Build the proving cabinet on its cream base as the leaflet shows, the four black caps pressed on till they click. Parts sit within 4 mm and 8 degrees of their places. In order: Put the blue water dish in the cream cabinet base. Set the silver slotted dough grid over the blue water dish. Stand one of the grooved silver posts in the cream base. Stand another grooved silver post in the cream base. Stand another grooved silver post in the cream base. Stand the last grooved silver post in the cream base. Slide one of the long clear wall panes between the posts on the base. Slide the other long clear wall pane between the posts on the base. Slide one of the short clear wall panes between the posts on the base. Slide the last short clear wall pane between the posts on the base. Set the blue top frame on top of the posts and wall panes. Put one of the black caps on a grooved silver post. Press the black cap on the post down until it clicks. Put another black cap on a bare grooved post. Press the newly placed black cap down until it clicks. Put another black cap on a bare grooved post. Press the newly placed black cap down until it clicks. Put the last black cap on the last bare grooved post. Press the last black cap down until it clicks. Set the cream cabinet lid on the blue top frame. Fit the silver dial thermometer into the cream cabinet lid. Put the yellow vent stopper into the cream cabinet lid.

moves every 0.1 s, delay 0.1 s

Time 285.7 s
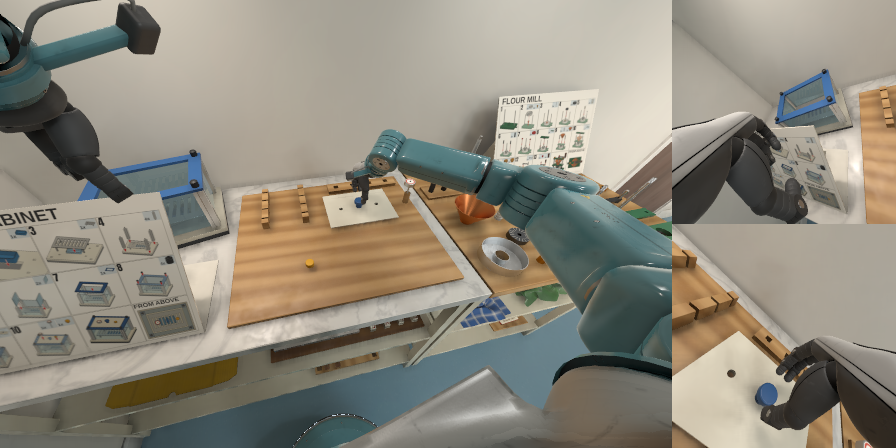C546 R515608393500600500478500598046t515516625i524577626m506578626e579557325 L429540308500600500584500446030t516484607i516422607m506456574e395492246 E478546

hold
hold
R499499500
R498499500
R499500500
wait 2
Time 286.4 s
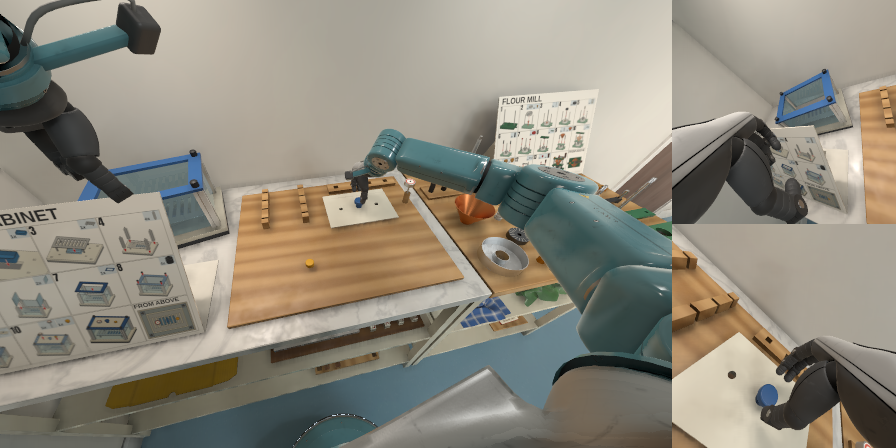C546 R515607393500600500478500598046t515516625i524577626m506578626e579557325 L429540308500600500584500446030t516484607i516422607m506456574e395492246 E478546

R500511500
R501521500499500500500t500504500i500496500m500496500
R501523500t500506500i500493500m500494500
R501518500t500506500m500494500
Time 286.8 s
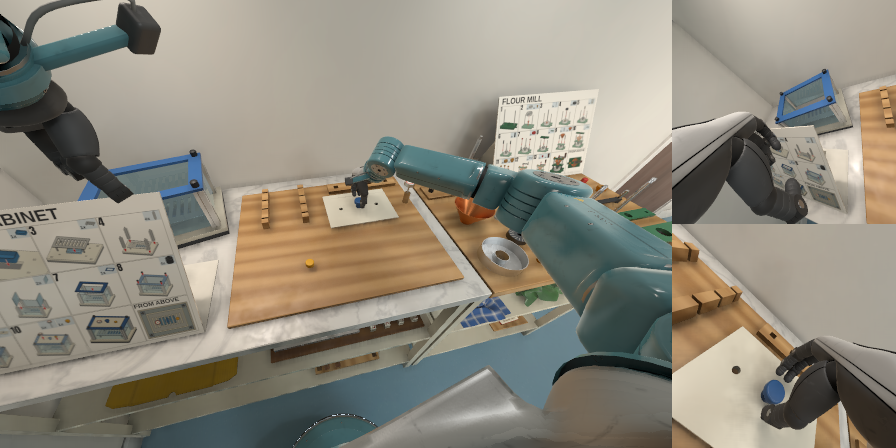C546 R515613393500600500478501598042t515518625i524575626m506576626e579559324 L429540308500600500584500446030t516484607i516422607m506456574e395492246 E478546

R500510500t500505500i500493500m500494500
Rt500505500i500493500m500494500
Rt500505500i500493500m500494500
Rt500505500i500493500m500494500
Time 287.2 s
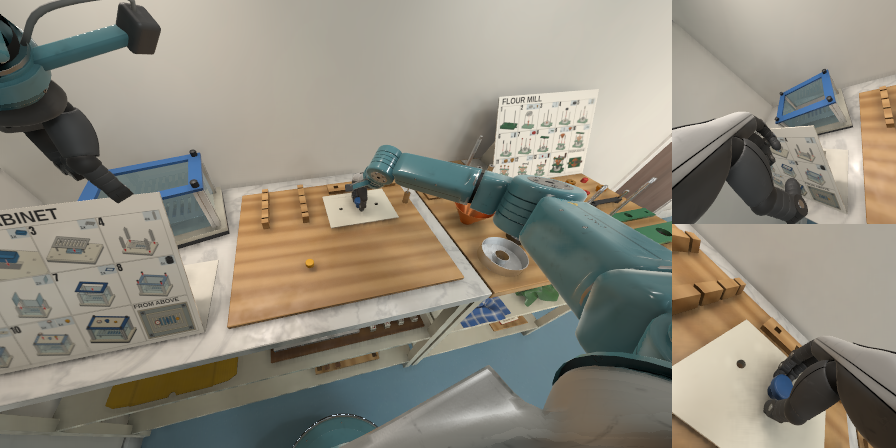C546 R515617393500600499478501598027t516524625i524566626m506568626e578561324 L429540308500600500584500446030t516484607i516422607m506456574e395492246 E478546

Rt500505500i500493500m500494500
Rt500505499i499498499m500494499
Rt499500500m500494500
Ri499499499m500494500
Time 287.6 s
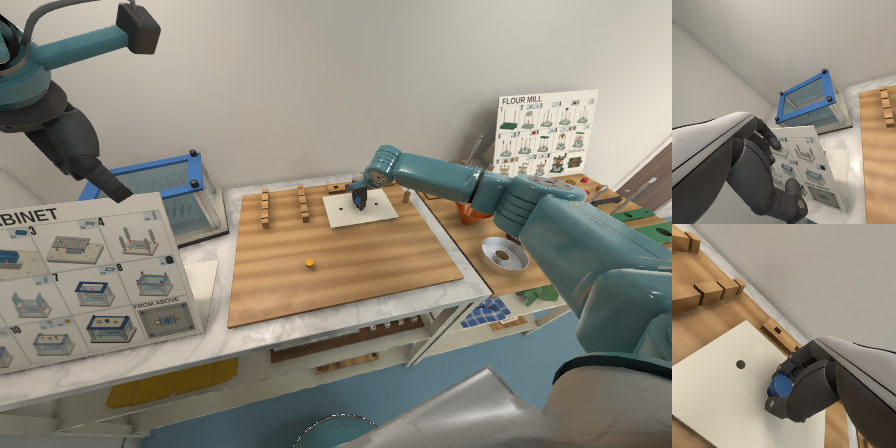C546 R515617393500600500478501598019t515528625i524562626m506561626e578561324 L429540308500600500584500446030t516484607i516422607m506456574e395492246 E478546

Rt500506499i499495499m500498499
Rt502517495i499490497m500495496
Rt502522493i499489497m499494496
Rm499493496
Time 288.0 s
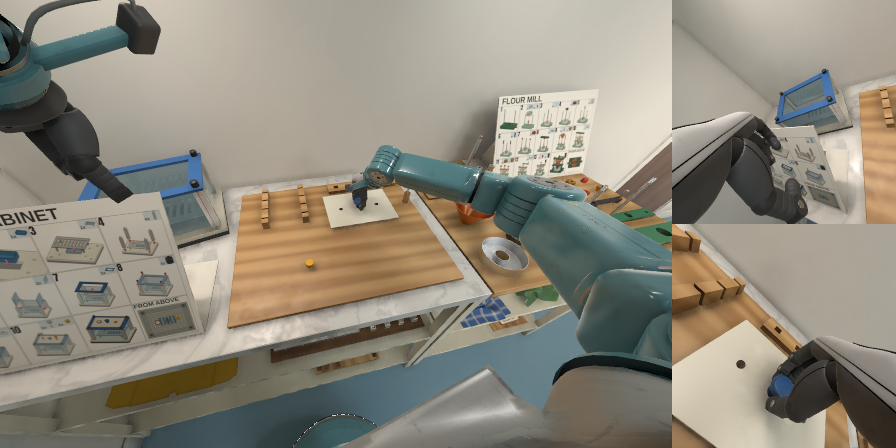C546 R515617393500600499478501598016t515529624i524561625m507559625e578561324 L429540308500600500584500446030t516484607i516422607m506456574e395492246 E478546

hold
Ri498489497m500493497
R499498500t501519494i497488496
R499487500
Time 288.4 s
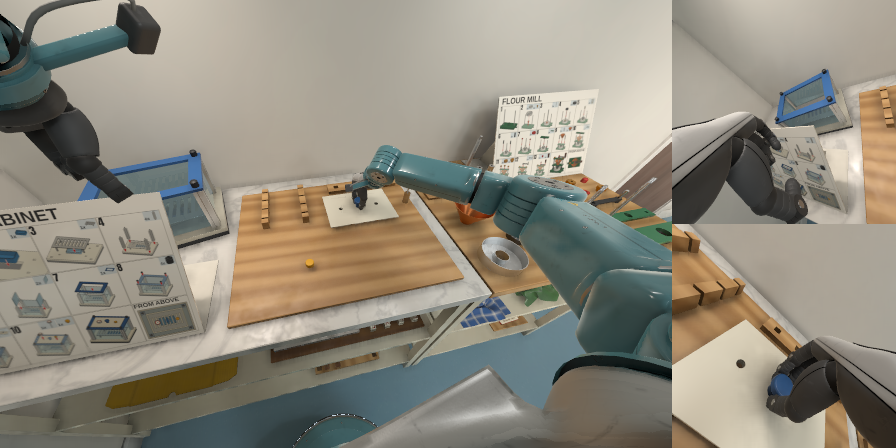C546 R515617393500600500478500598014t515530624i525561626m506558624e578561324 L429540308500600500584500446030t516484607i516422607m506456574e395492246 E478546

R498474500500500501500t502520494m500492497
R494461501500502501500t502522493i498487496m500491496e499483505
R490452502500504500500t502523492i498486495e492479508
R485448503500505500500t503525491i497485495m499490495e486478510
